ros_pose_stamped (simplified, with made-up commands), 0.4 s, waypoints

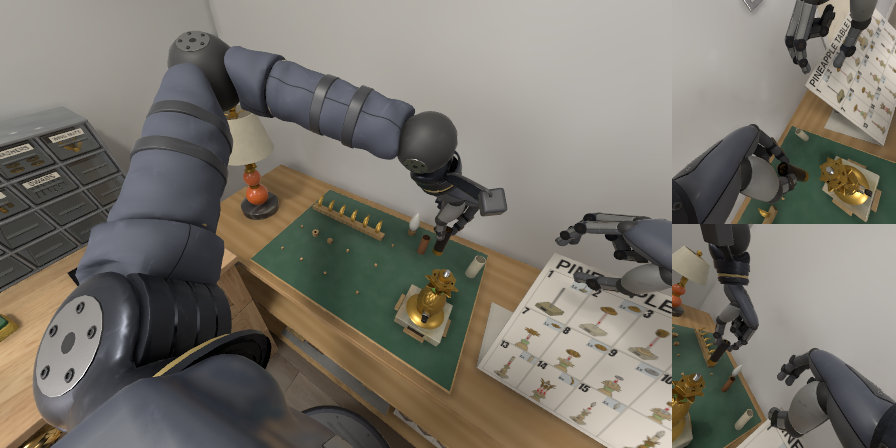R 503 -94 328, 36 35 -86, 61 61 50, 39, tips 15 20 124, 24 74 125, 6 75 125, -10 40 66, -22 39 60. L 489 80 277, 0 0 -100, -89 46 0, 6, tips 15 -33 124, 16 -63 125, 7 -45 63, -10 -43 55, -22 -42 51. Base. Camera 113 51 612, 55 44 -71, 63 -78 0
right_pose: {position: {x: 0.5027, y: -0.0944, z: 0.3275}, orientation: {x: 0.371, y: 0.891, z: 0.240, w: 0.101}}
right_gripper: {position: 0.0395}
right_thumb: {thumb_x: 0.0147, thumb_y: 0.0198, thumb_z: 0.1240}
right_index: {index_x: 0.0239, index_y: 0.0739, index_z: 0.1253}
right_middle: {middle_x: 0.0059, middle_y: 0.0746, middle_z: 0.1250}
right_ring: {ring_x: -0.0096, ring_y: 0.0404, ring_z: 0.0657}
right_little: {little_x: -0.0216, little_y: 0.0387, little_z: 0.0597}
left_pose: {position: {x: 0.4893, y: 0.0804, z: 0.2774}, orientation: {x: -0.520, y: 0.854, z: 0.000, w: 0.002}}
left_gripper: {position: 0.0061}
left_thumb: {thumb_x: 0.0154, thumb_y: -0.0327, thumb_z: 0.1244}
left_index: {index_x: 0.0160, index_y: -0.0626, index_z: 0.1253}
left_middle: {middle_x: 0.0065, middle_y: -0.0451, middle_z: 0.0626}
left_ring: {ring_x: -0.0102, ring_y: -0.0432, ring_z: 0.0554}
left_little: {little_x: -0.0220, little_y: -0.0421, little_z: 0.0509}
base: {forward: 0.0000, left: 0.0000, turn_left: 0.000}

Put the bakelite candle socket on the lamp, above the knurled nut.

right_pose: {position: {x: 0.5030, y: -0.0942, z: 0.3276}, orientation: {x: 0.371, y: 0.891, z: 0.241, w: 0.101}}
right_gripper: {position: 0.0396}
right_thumb: {thumb_x: 0.0139, thumb_y: 0.0203, thumb_z: 0.1241}
right_index: {index_x: 0.0239, index_y: 0.0744, index_z: 0.1253}
right_middle: {middle_x: 0.0059, middle_y: 0.0744, middle_z: 0.1250}
right_ring: {ring_x: -0.0097, ring_y: 0.0404, ring_z: 0.0658}
right_little: {little_x: -0.0215, little_y: 0.0388, little_z: 0.0597}
left_pose: {position: {x: 0.4578, y: 0.0449, z: 0.2941}, orientation: {x: -0.520, y: 0.854, z: 0.001, w: -0.001}}
left_gripper: {position: 0.0000}
left_thumb: {thumb_x: 0.0169, thumb_y: -0.0438, thumb_z: 0.1214}
left_index: {index_x: 0.0174, index_y: -0.0514, index_z: 0.1221}
left_middle: {middle_x: 0.0065, middle_y: -0.0451, middle_z: 0.0625}
left_ring: {ring_x: -0.0103, ring_y: -0.0435, ring_z: 0.0552}
left_little: {little_x: -0.0214, little_y: -0.0414, little_z: 0.0511}
